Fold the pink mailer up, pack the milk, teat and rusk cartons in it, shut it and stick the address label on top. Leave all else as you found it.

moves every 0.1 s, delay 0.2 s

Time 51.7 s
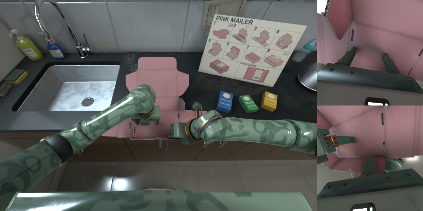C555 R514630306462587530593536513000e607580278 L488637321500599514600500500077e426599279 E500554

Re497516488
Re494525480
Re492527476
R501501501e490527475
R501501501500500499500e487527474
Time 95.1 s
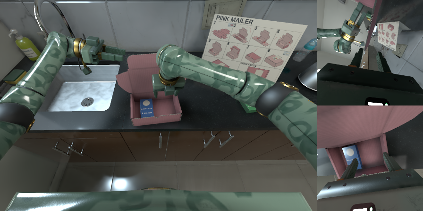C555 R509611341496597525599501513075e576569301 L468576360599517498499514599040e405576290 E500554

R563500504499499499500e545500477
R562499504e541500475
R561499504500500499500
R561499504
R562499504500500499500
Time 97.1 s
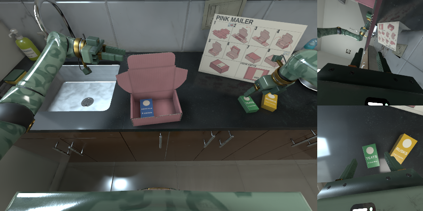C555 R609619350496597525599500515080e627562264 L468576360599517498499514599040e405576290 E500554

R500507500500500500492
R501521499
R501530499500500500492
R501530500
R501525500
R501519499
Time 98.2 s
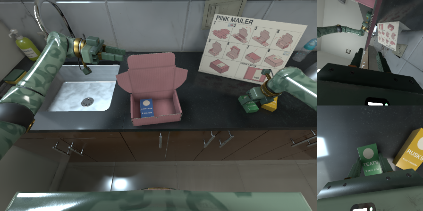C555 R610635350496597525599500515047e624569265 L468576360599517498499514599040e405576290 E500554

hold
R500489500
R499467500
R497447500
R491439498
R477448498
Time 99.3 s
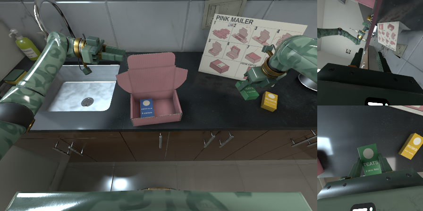C555 R589608349496597525599500515046e626561268 L468576360599517498499514599040e405576290 E500554

R434501495500500501500
R435501496
R435500496
R435500495500501501500
R434500495
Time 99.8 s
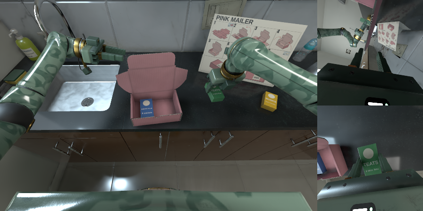C555 R550608346497597525599500514046e609566286 L468576360599517498499514599040e405576290 E500554

R435501495e454506526
R435501495e450506523
R435501495
R445506496
R464517497
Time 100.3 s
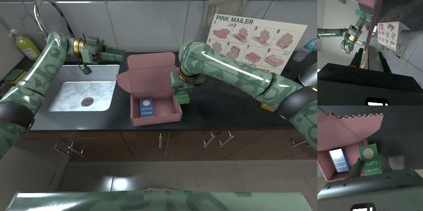C555 R515609343497597525599500513046e583568299 L468576360599517498499514599040e405576290 E500554

R482520498
R494511499
hold
hold
R501500499500501500500
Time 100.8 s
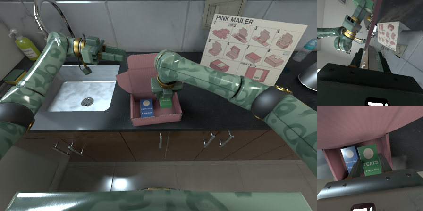C555 R504615342497597525599500513046e574572300 L468576360599517498499514599040e405576290 E500554

hold
hold
R500511500
R500523500
R501530499
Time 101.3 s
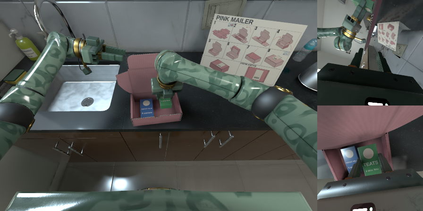C555 R505617342497597525599500513046e574573300 L468576360599517498499514599040e405576290 E500554

R501530499
R500526499
R500521499
R500515499
R500511499500500500517
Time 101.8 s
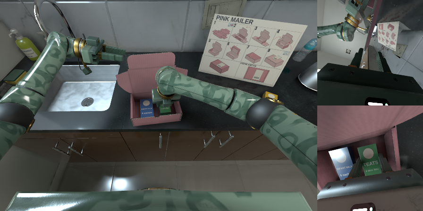C555 R505632342497597525599500512046e573580296 L468576360599517498499514599040e405576290 E500554

hold
hold
hold
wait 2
R500477500
R502454500
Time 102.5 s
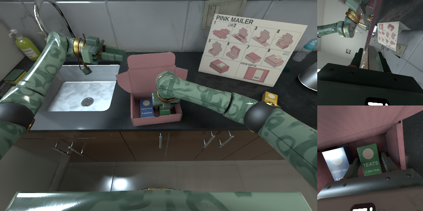C555 R505635342497597525599500512063e573581295 L468576360599517498499514599040e405576290 E500554

R512445501500502500500
R525450502500504500504
R543466504500506500500
R558484504499508500500
R565495504499509500500
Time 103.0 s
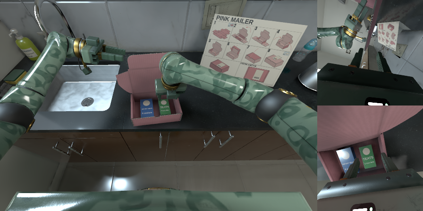C555 R510614343497597526600500510068e579571299 L468576360599517498499514599040e405576290 E500554

R567499505499510499504e544497478
R566500504499510499500
R565499504499509500500
R565499504499509500500
R565499505499510499504
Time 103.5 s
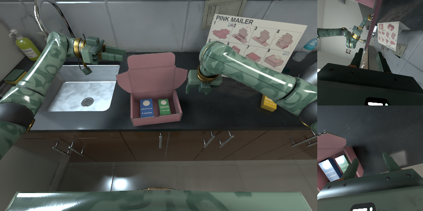C555 R546611346501597525600501492071e607567287 L468576360599517498499514599040e405576290 E500554

R565499505499510499500
R564499504500509499500
R564499504500509500500
R565498504500509500505
R564498504499509500500
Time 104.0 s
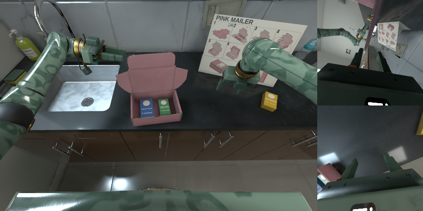C555 R581611349505597523597500475075e621562274 L468576360599517498499514599040e405576290 E500554

R564499504499510499500
R564499505500510499500
R564499505500509499504
R564500504500509500500
R560503504500509500500
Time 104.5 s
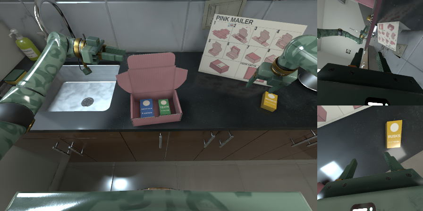C555 R613610352509598520591500460080e626559269 L468576360599517498499514599040e405576290 E500554

R541516503500506499500
R519527501500503499500
R506521500
hold
hold
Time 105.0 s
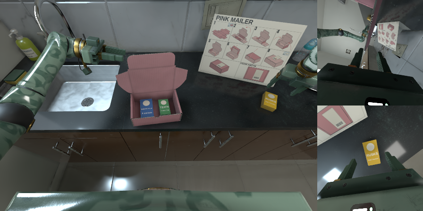C555 R639618354510598518586500448084e624560271 L468576360599517498499514599040e405576290 E500554

hold
hold
hold
R499500500
hold
hold
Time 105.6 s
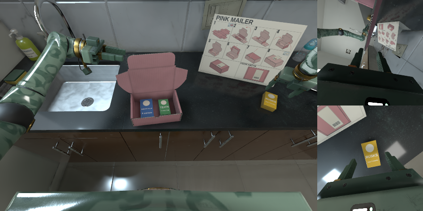C555 R638619354511598519586500448084e624561271 L468576360599517498499514599040e405576290 E500554

hold
R500514500500500500493
R502528501500500500490
R502532501
R501528501
R500523500
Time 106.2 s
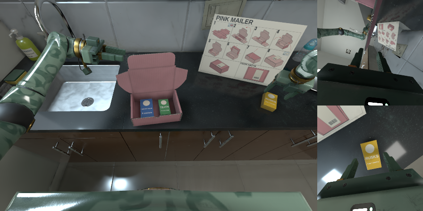C555 R639625354511598518586500448074e623563272 L468576360599517498499514599040e405576290 E500554

R500517499501500500468
R500509499
hold
hold
hold
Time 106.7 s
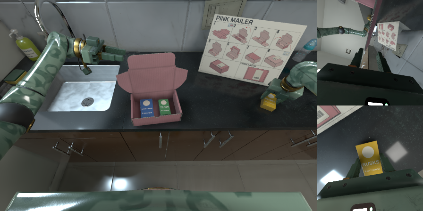C555 R639635355511598519586500448053e620567274 L468576360599517498499514599040e405576290 E500554

hold
R500501499
R500482500
R499459500
R495442499500499500500
R488441498
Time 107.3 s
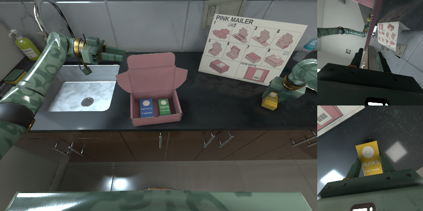C555 R639630354511598519586500448053e620566272 L468576360599517498499514599040e404576290 E500554

R470456497499496500500
R451474496499494500500
R440489494499493500500
R437496494500492501500
R436500494500492501500
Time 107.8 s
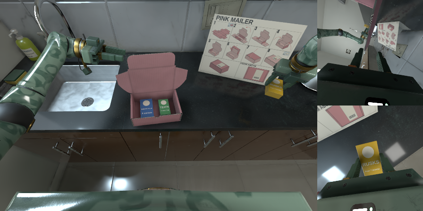C555 R620608353510597520589500455053e626558269 L468576360599517498499514599040e405576290 E500554

R435501493499492500500
R435500494499492500500
R435500494500492501500
R436500494500492501500
R436500494500492501500
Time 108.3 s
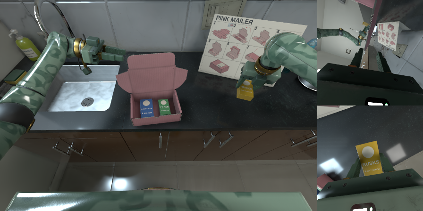C555 R586608349507598521595500469053e621562275 L468576360599517498499514599040e405576290 E500554

R436500494500492501500
R436500494500492500500
R437500494500492500500
R437500494500492501500
R437500494500492501500
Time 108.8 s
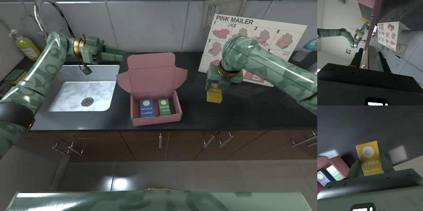C555 R551608346504598522599499483053e606565288 L468576360599517498499514599040e405576290 E500554

R437500494500492501500
R436500494500492501500
R436500494500492501500
R437500494500492500500e450504515
R437500494500492500500e447504511
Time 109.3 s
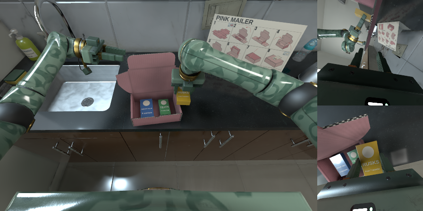C555 R521609343501598522600500497053e589566298 L468576360599517498499514599040e405576290 E500554

R437500494500492501500e446502507
R440501494501493501500
R456512495501495501500
R474521497500497501500
R490516499500498501500
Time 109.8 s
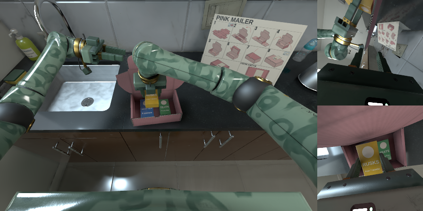C555 R488610339498598522599499511053e560567304 L468576360599517498499514599040e405576290 E500554

hold
hold
hold
hold
hold
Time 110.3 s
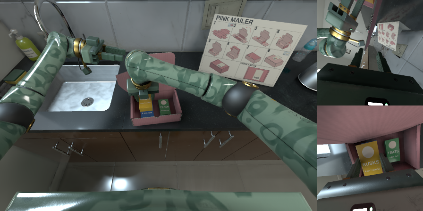C555 R483615339497598522599500513053e554570302 L468576360599517498499514599040e405576290 E500554

R501500500
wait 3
R501516499
R501531499
R501531499
R500522499501500500516
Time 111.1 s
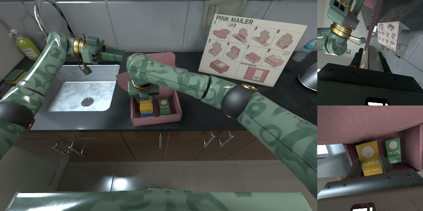C555 R484620339497598521599500513053e554571302 L468576360599517498499514599040e405576290 E500554

R500512499
hold
hold
R500499499
hold
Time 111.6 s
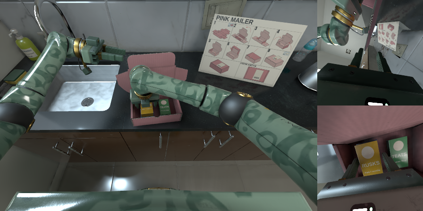C555 R484628339497598522599500513069e554576299 L468576360599517498499514599040e405576290 E500554

hold
hold
R500483500 L485499492500493500500
R500466500 L472499485500488500500
R499458499500500500500 L477498487501491500500
R502460500500499500495
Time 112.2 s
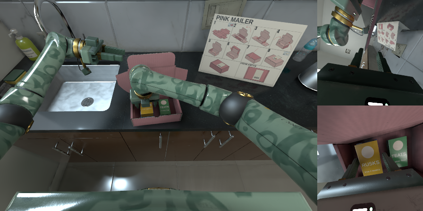C555 R484623339497597522599500513069e554573300 L464576358598517505492514599040e397579282 E500554

R521468505501493502500 L501500500
R539475508502487504494
R550477508502483506500
R554476509503481506494e559503489
R555476509503480506500e556503485
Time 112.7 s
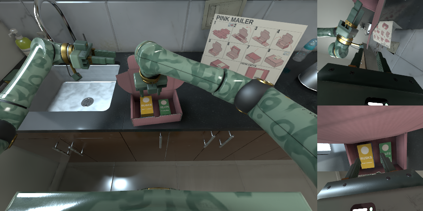C555 R494606341490597523597504526058e571568302 L460576356598517510487514598040e395579280 E500554

R555476509503479506494e552500482
R555476510503478506500e546498481
R551477512503476507500
R537483516503472508500
R522489520503469509497
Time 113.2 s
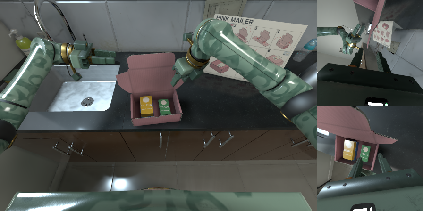C555 R523593347469593521578512561046e597568293 L460576356598517510488514598040e395579280 E500554

R510493522503467509500
R505495522504467509500
R503496522504467509500
R503496521504468509497
R503496518503472508500
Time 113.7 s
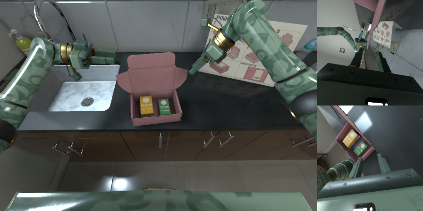C555 R532588358446584500528518594043e592566297 L461576356598517510487514598040e395579280 E500554

R502497514503478507500
R501498507502488504500
hold
R501499500 L501499499
hold
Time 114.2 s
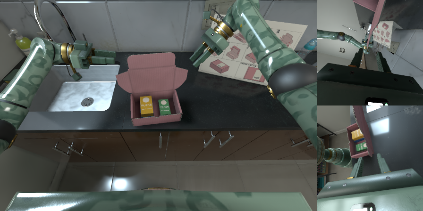C555 R533587365439577480487515598040e579557305 L461576356598517510488514598040e395579280 E500554

R499501500501500499500 L502500500500500500497
R493508497 L510501500500500500497
R487516495501500500496 L519502499501500500500
R484521493502500500500 L525504499502500500500
R482521493502500500500 L526504500502500500497
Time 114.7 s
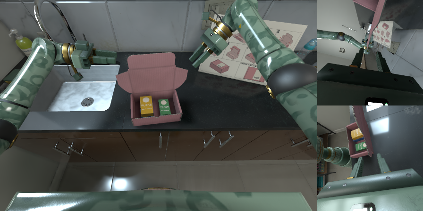C555 R531589365440578482487514598038e579560304 L464576356598517510488514598037e397580281 E500554

R484519494502500500500 L523503500502500500500
R487515495502500500495 L519503499502500500495
R493509496 L511502499
R497502498500500501495 L503500499500500500495
hold
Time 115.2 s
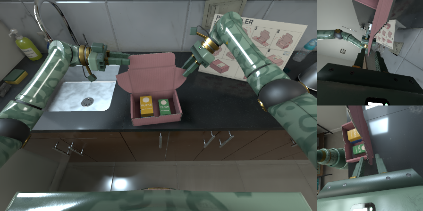C555 R523599362440579484487510599031e578568301 L475578356598517510488510599029e402583282 E500554

R500499500500500500495 L499500500500500500495
L500500500
R500500499500500500495 L501499499500500500495
hold
R500499499500500500495 L500499499500500500496
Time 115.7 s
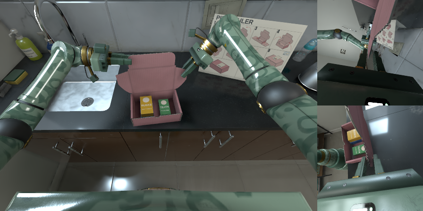C555 R523599362440578484487510599021e578568301 L476578356598517510488510599019e402583283 E500554

hold
R500499500500500500497 L499500500500500500497
hold
R500500500500500500497 L500499500500500500497
hold
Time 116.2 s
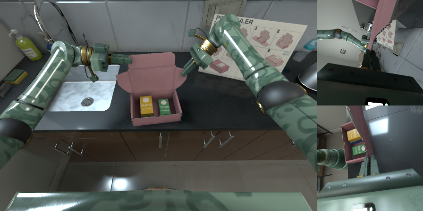C555 R523599362440578484487511599005e578568301 L475578356598517510488510599004e402583283 E500554

L501499499
R500500499
L500499498502500501500
R500500499500500500505 L501500495512500502505
L501501492523500503500
L502502489530500504500
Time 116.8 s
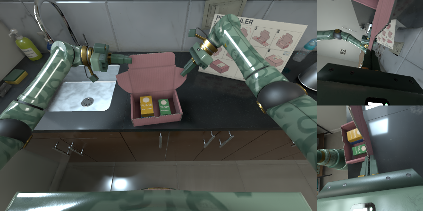C555 R523599362440578484487510599002e578568301 L476578356598517512488503599002e401584281 E500554

L502503489533500505500e504520483
L502504489534501505500e508521482
L502506490534501504500
L502507490534501504500
L502508491534501504500
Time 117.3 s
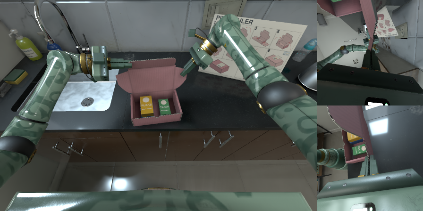C555 R523599362440578484487510599002e578568301 L476580350596515522489446584002e403594272 E500554

L502510492534501504500
L502510493534501504500
L502511495534501505500e522518486
L501512496533501505500e524516488
L501512497533501504500
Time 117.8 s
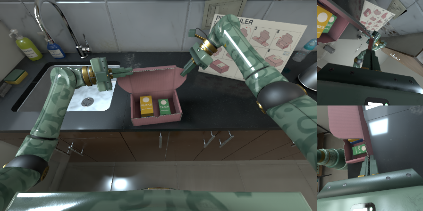C555 R523599362440578484487510599002e578568301 L477584347596506529495407535002e412604263 E500554

L501512498533501504500
L501512500534500505500
L501512502534500505500
L501511503533500505500
L501510504532500505500
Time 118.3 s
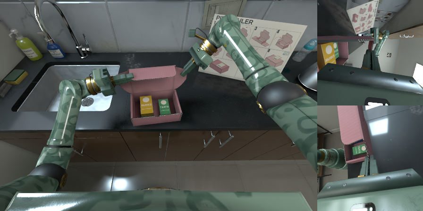C555 R523599362440578484487510599002e578568301 L477591346596495529503404473002e423609260 E500554

L500509504528500504500e517501507
L500506504521500503500
L501501501502499500500
L501495497483500498500
L501492495473500496500
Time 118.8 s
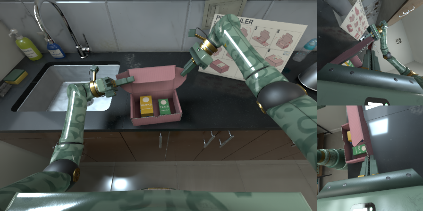C555 R523599362440578484487510599002e578568301 L476594348596489526508421439002e429609262 E500554

L501490495469500496500
L501490496468500496500
L501490497469501495520e483495500
L500490498469501495500e484493504
L498488499470500496518
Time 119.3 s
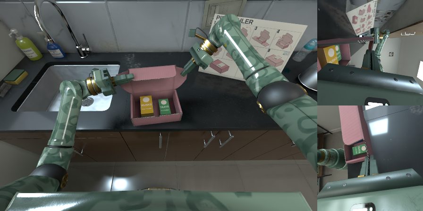C555 R523599362440578484487510599002e578568301 L477590346595498530503401485005e422609260 E500554

L486488497473500496500
L474489494477500496500
L467491491483500498500
L468494491492502500500
L476497495506507504500
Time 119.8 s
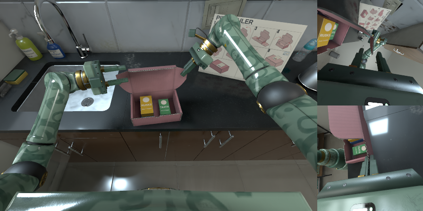C555 R523599362440578484487510599002e578568301 L468584344595507529496407537038e405602260 E500554

L485499500518513509503e495488519
L489501502525517513500e499485527
L489502502527519515500e498481529
L488502502528519515500
L488502502528519515500
